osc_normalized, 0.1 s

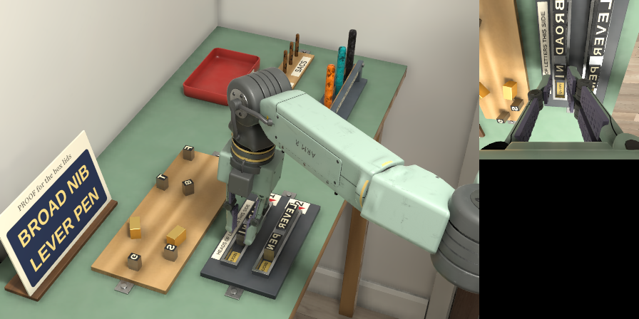R 649 -14 856, 8 -4 -100, -87 48 -9, 23. Base. Camera 753 870 1685, -9 -78 -62, -99 10 1

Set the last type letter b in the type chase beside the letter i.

[0.042, -0.075, 0.023, 0.007, 0.012, 0.120, 0.61, 0.000, 0.000, 0.000]
